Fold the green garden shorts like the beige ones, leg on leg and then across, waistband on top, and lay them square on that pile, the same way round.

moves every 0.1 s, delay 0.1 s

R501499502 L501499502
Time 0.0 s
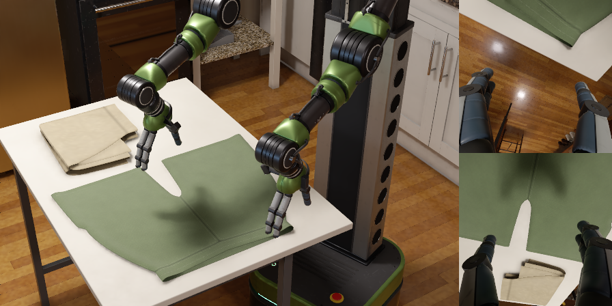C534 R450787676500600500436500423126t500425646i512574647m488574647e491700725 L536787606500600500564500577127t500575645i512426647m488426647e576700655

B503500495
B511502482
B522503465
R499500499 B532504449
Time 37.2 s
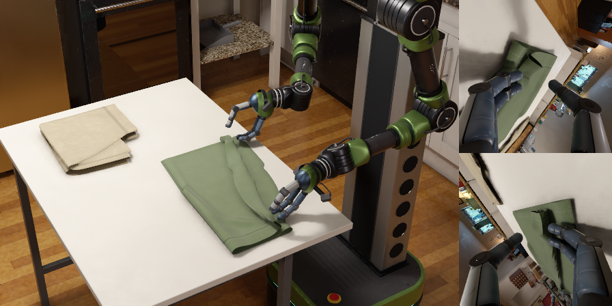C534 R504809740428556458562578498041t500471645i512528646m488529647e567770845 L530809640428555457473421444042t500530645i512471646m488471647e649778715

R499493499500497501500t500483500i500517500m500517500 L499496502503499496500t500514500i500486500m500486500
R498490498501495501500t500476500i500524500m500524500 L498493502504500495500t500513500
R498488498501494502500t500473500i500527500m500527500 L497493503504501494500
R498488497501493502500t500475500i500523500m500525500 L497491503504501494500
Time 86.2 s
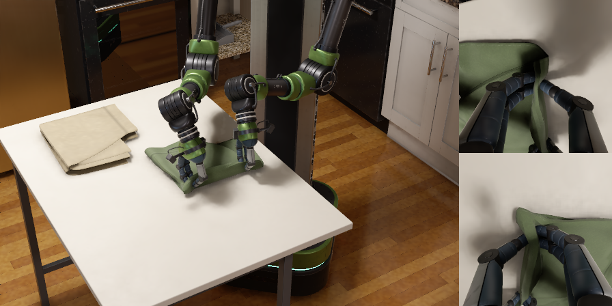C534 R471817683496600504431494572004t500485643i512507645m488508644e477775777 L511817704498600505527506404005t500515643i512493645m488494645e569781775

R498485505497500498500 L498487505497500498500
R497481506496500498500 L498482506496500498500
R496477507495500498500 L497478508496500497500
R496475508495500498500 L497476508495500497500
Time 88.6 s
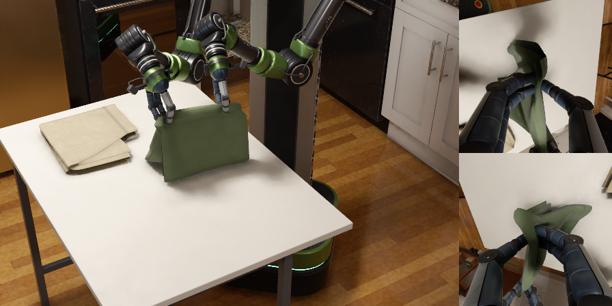C534 R453772696522595477442532575004t500485643i512505645m488507644e464776784 L495772713514594470513468406004t500515643i512494644m488495645e549773776

R489486504498503497500 L492486499497504499500
R490487504499503498500 L493488499
R494491503499502499500 L495491499498502500500
L498495500499501500500
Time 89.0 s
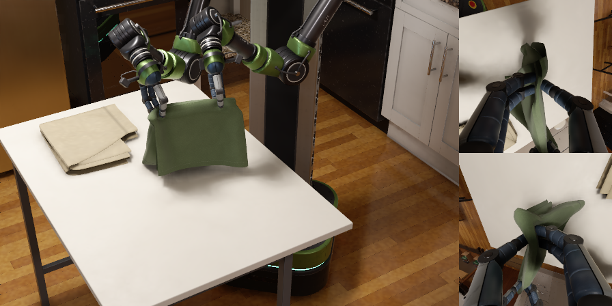C534 R449767698524594474446535576004t500485643i512505645m488507644e462775783 L491767712514593467509465407004t500515643i512494644m488495645e546771776

hold
hold
hold
hold
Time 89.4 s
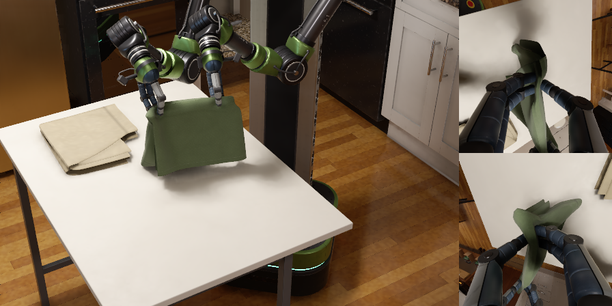C534 R448766698524593473446535577004t500485643i512505645m488507644e461774783 L491766712514593466508465407004t500515643i512494644m488495645e546771776

hold
L502499501
hold
hold
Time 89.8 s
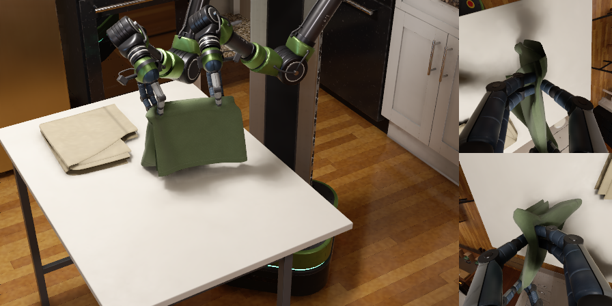C534 R448766698524593473446536577004t500485643i512505645m488507644e461774783 L491766712514593466508465407004t500515643i512494644m488495645e546771776

R501498501
R501494501e499494499 L502494501e500495500
R500486501e499486499 L502486501e500487500
R501476501e499477498 L502476501e499478499
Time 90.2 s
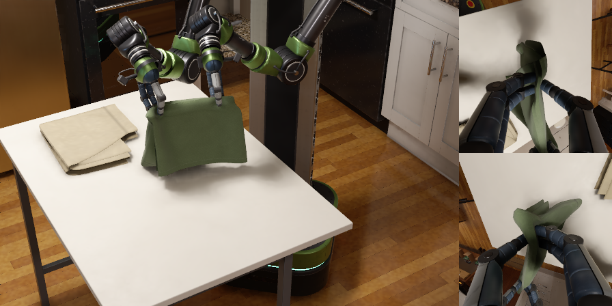C534 R448766698524593474446535577004t500485643i512505645m488507644e461774783 L491766712514593466508465407004t500515643i512494644m488495645e546771776

R501468501e498472497 L502469501e498472499
R501465501e497470496 L502466501e498470498
R501466501e498470497 L502467501e498471499
R501470501e499471498 L502470501e499472499
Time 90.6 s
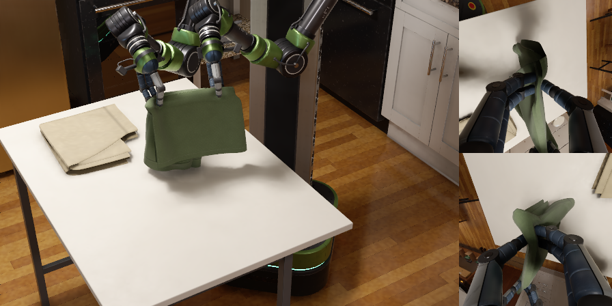C534 R448757698524593473446536577004t500485643i512505645m488507644e461767782 L491758712514593466508465407004t500515643i512494644m488495645e545763776

R501476501e500473501 L502476501e502474501
R501484501e501480503 L502485501e503481501
R501492501
hold
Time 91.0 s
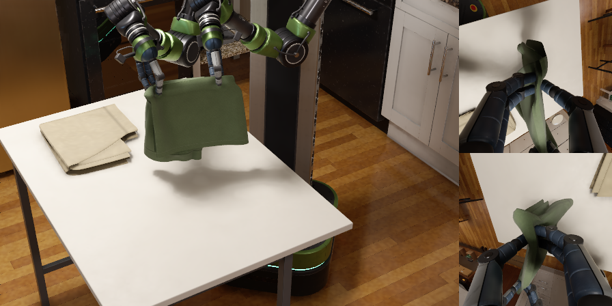C534 R448749698524593474446535577004t500485643i512505645m488507644e461758783 L491749712514593466508465407004t500515643i512494644m488495645e545755776

hold
L501499501
hold
hold
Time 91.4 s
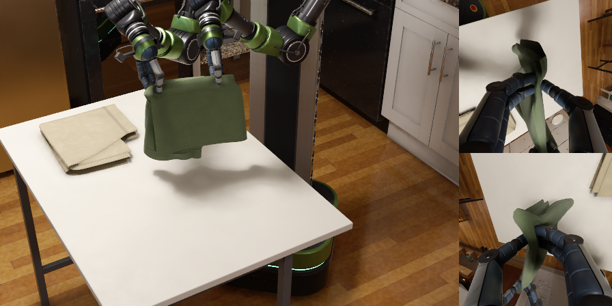C534 R448749698524593474446535577004t500485643i512505645m488507644e461757783 L491749712514593466508465407004t500515643i512494644m488495645e546754776

hold
hold
hold
hold
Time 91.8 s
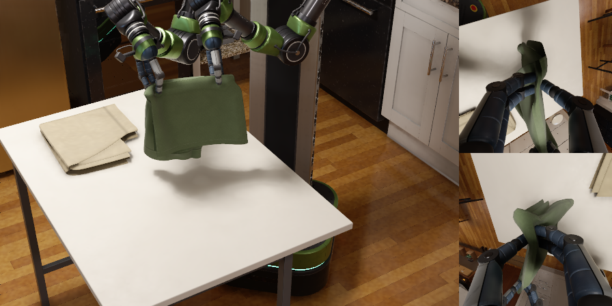C534 R448749698524593473446535577004t500485643i512505645m488507644e461757783 L491749712514593466508465407004t500515643i512494644m488495645e546754776

hold
hold
hold
hold
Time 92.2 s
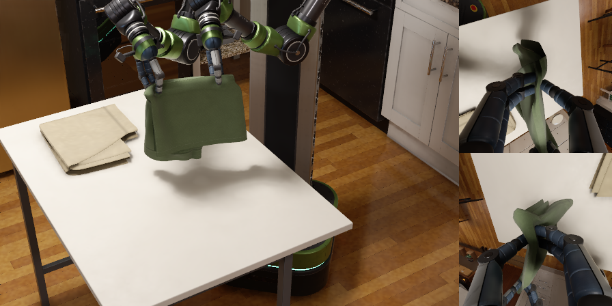C534 R448749698524593473446535577004t500485643i512505645m488507644e461757783 L491749712514593466508465407004t500515643i512494644m488495645e546754776

hold
hold
hold
hold
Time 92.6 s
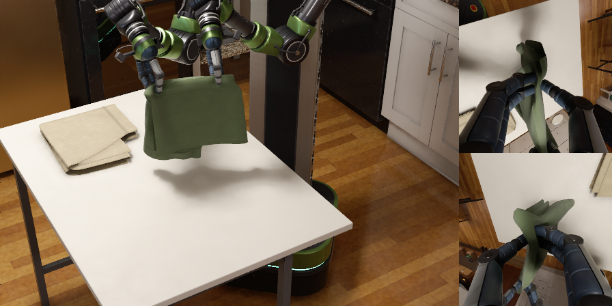C534 R448749698524593473446535577004t500485643i512505645m488507644e461757783 L491749712514593466508465407004t500515643i512494644m488495645e546754776

hold
hold
hold
hold
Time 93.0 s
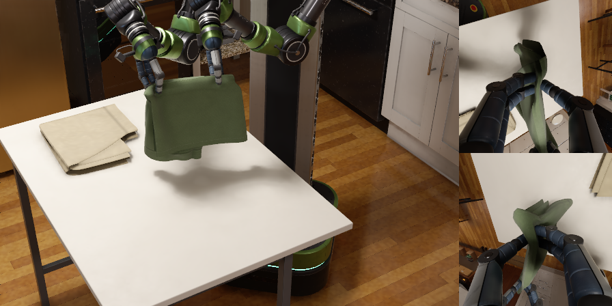C534 R448749698524593473446535577004t500485643i512505645m488507644e461757783 L491749712514593466508465407004t500515643i512494644m488495645e546754776

hold
hold
hold
hold
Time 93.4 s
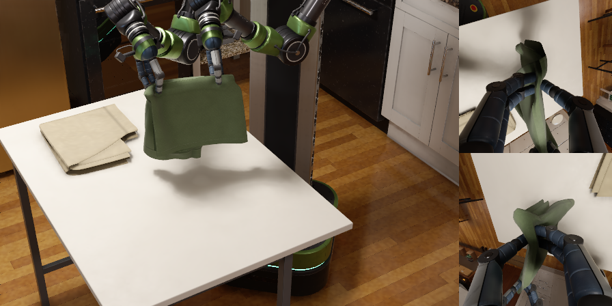C534 R448749698524593473446535577004t500485643i512505645m488507644e461757783 L491749712514593466508465407004t500515643i512494644m488495645e546754776

hold
hold
hold
hold
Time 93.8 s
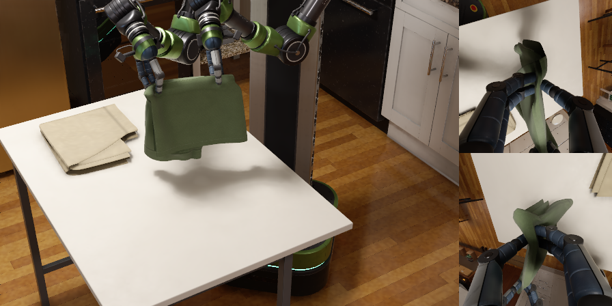C534 R448749698524593473446535577004t500485643i512505645m488507644e461757783 L491749712514593466508465407004t500515643i512494644m488495645e546754776

hold
hold
hold
hold
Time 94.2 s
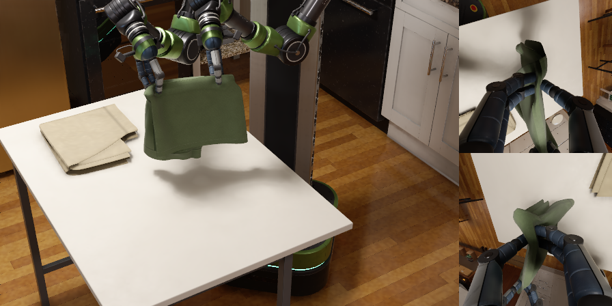C534 R448749698524593473446535577004t500485643i512505645m488507644e461757783 L491749712514593466508465407004t500515643i512494644m488495645e546754776

hold
hold
hold
hold
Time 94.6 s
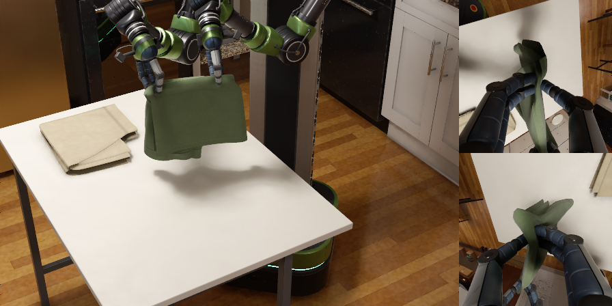C534 R448749698524593473446535577004t500485643i512505645m488507644e461757783 L491749712514593466508465407004t500515643i512494644m488495645e546754776

hold
hold
hold
hold
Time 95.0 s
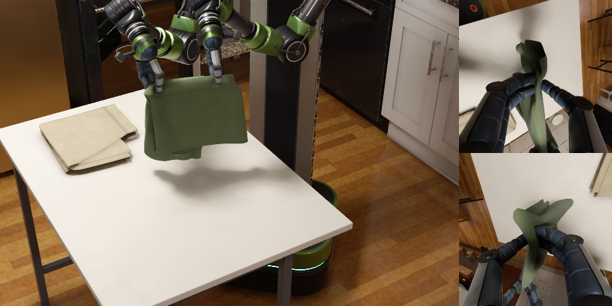C534 R448749698524593473446535577004t500485643i512505645m488507644e461757783 L491749712514593466508465407004t500515643i512494644m488495645e546754776

hold
hold
hold
hold
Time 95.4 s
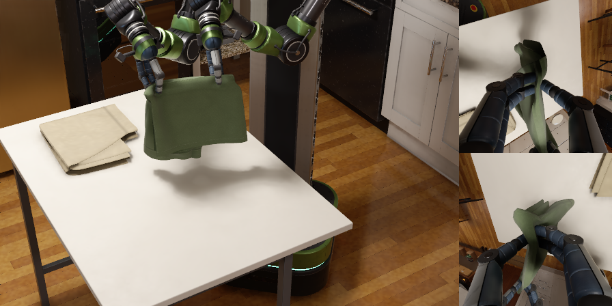C534 R448749698524593473446535577004t500485643i512505645m488507644e461757783 L491749712514593466508465407004t500515643i512494644m488495645e546754776

hold
hold
hold
hold
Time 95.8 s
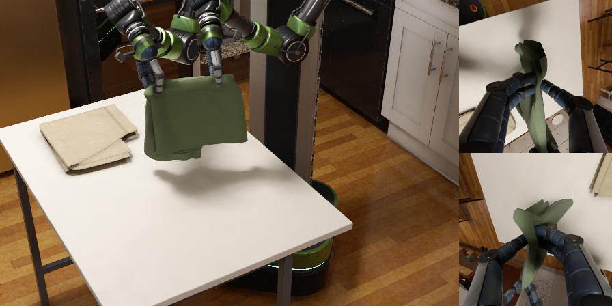C534 R448749698524593473446535577004t500485643i512505645m488507644e461757783 L491749712514593466508465407004t500515643i512494644m488495645e546754776

hold
hold
B502502496
B505505488
B509509477
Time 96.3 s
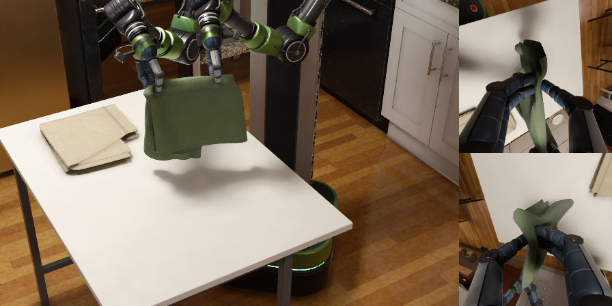C534 R448749698524593473447536577004t500485643i512505645m488507644e461757783 L490749712514593466508465407004t500515643i512494644m488495645e546754776

B513512468
B516516460
B520518452
B523521445
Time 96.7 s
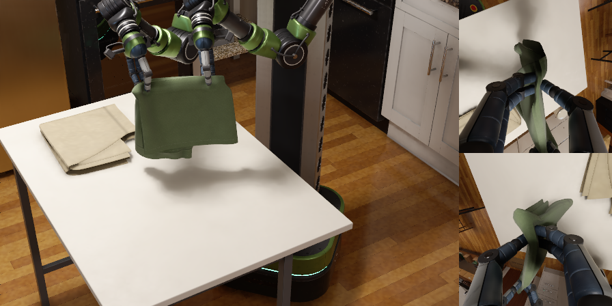C534 R439749701521593471455535582004t500485643i512505645m488507644e461757784 L483749711510593465498465406004t500515643i512494644m488495645e545754770

B526523438
B528525432
B530527426
B532528422
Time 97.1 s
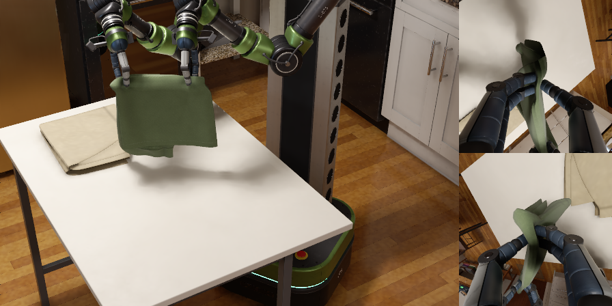C534 R423749710515593468471536589004t500485643i512505645m488507644e461757787 L468749711503593463481465408004t500515643i512494644m488495645e541754758

B534530419
B535530417
B535531415
B536530415
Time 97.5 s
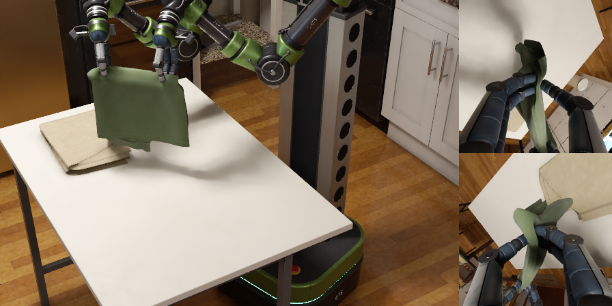C534 R407749725507593465493536593003t500485643i512505645m488507644e461757791 L451749715495593464460465416004t500515643i512494644m488495645e532754744

B535530416
B534529418
B532529421
B531528426
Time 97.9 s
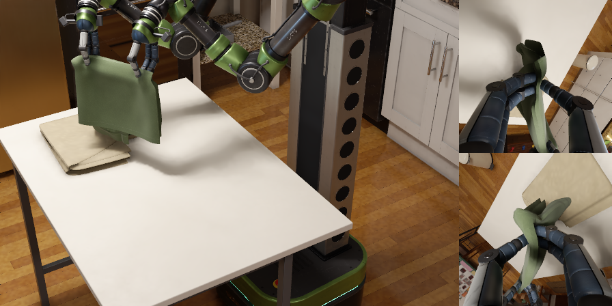C534 R394749744499593464515536592003t500486643i512505645m488507644e463757795 L434749724486593466440465428004t500515643i512494644m488495645e520754732

B529526431
B527523436
B523521443
B520518450
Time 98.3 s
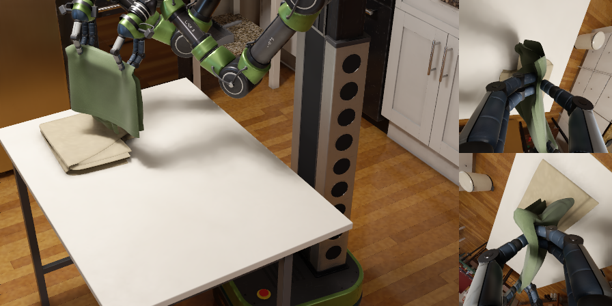C534 R387749761491593465533536587003t500486643i512505645m488507644e465757798 L422749733480593470427465441004t500515643i512494644m488495645e508754724

B517515459
B513512467
B509510476
B506506485
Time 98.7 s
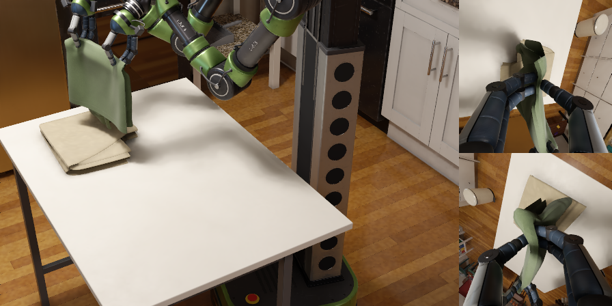C534 R384749771488593466542536583003t500486643i512505645m488508644e466757799 L417749739477593472421465449004t500515643i512494644m488495645e500754721

hold
hold
hold
hold
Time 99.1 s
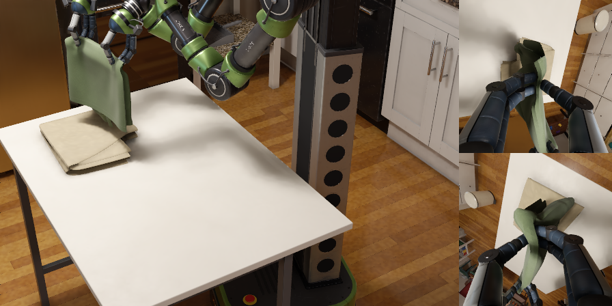C534 R384749773487593467545536582003t500486643i512505645m488508644e466757799 L416749741476593472420465451004t500515643i512494644m488495645e498754721

hold
hold
R501499499
hold
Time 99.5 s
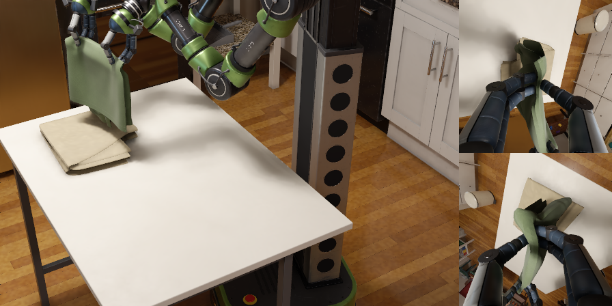C534 R384749773487593467544536582003t500486643i512505645m488508644e466757799 L416749741476593472420465451004t500515643i512494644m488495645e498754721

L502499500
hold
hold
hold
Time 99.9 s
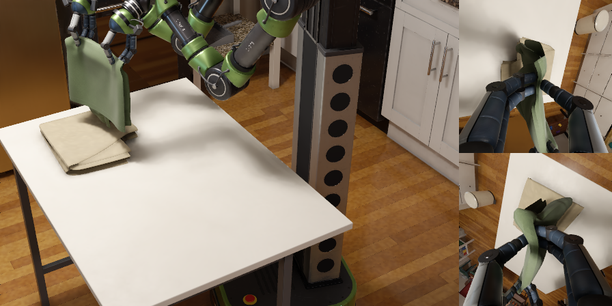C534 R384749773487593467544536582003t500486643i512505645m488508644e466757799 L416749741476593472420465451004t500515643i512494644m488495645e498754721

hold
hold
hold
hold
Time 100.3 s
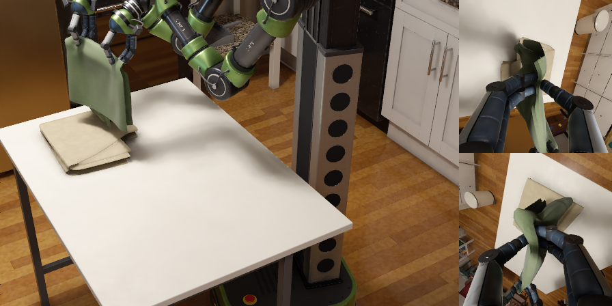C534 R384749773487593467545536582003t500486643i512505645m488508644e466757799 L416749741476593472420465451004t500515643i512494644m488495645e498754721

hold
hold
hold
hold
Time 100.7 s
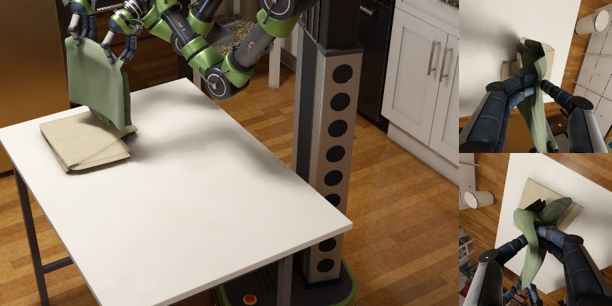C534 R384749773487593467545536582003t500486643i512505645m488508644e466757799 L416749741476593472420465451004t500515643i512494644m488495645e498754721

hold
hold
hold
hold
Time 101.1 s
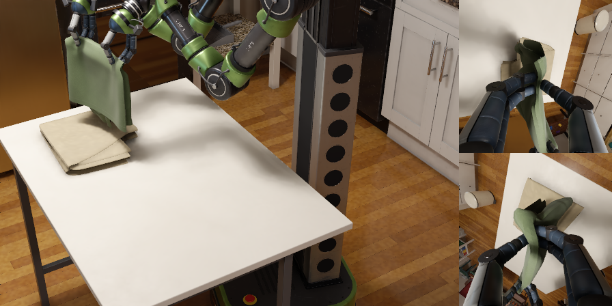C534 R384749773487593467544536582003t500486643i512505645m488508644e466757799 L416749741476593472420465451004t500515643i512494644m488495645e498754721

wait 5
R506499501500502500500 L504499499500502500500
R511499502500504500500 L506499500500504501500
R515499504500505500500 L509499500500505501500
R517499506500506499500 L510499501500505501500
